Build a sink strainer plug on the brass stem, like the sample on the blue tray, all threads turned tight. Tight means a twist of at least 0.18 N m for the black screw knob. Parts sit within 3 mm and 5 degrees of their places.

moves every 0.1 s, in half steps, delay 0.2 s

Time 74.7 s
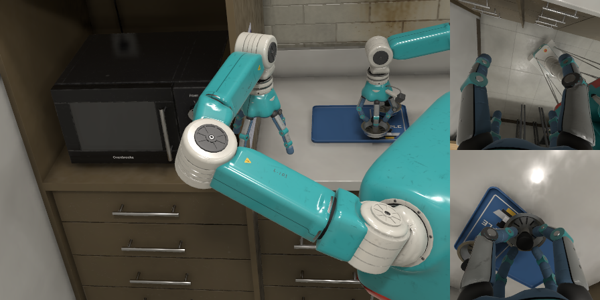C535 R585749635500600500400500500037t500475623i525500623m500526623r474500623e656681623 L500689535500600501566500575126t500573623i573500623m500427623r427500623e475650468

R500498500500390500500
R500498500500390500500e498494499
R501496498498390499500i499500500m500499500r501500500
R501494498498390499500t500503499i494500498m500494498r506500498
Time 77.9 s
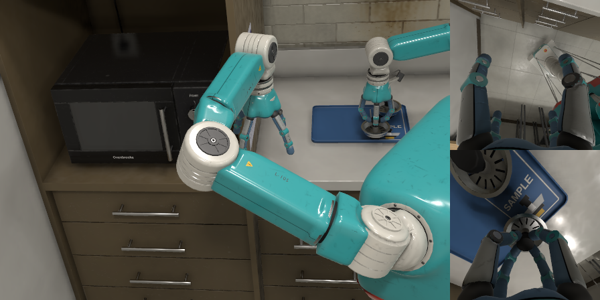C535 R585750635499600501462500408020t500484622i517500622m500517622r483500622e656682623 L501689534499600501566500575126t500573623i573500623m500427623r427500623e475651469

R501534498498596499500
R503534499498596499500
R502536501498596499500
R500536500497596501500
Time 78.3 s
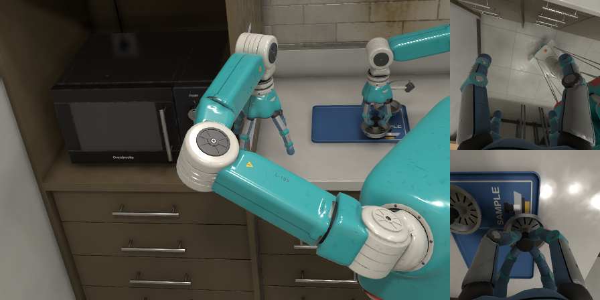C535 R585750635499600501410500456020t500484621i517500621m500517621r483500622e656683623 L501689534499600501566500575126t500573623i573500623m500427623r427500623e475651469

R503536499497596501500
R502536501498596499500
R500536500498596499500
R502536501497592501500
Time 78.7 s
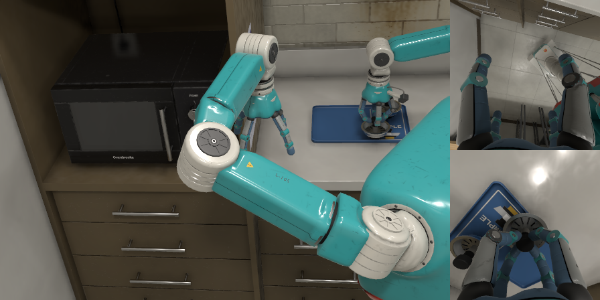C535 R585750635499600501403499526020t500484621i517500621m500517621r483500622e656684623 L501689534499600501566500575126t500573623i573500623m500427623r427500623e475651469

R502536501496560499500
R502536501497522498500
hold
hold
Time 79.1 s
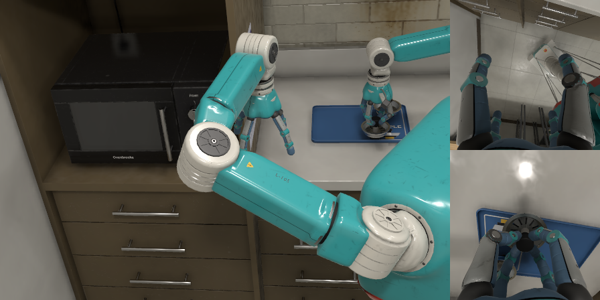C535 R585750635499600501430499571020t500484621i517500621m500517621r483500621e656684623 L501689534499600501566500575126t500573623i573500623m500427623r427500623e475651469

R506542499498516499500
R507548497498534499500
R507548497497554498500
R508548498495570497500
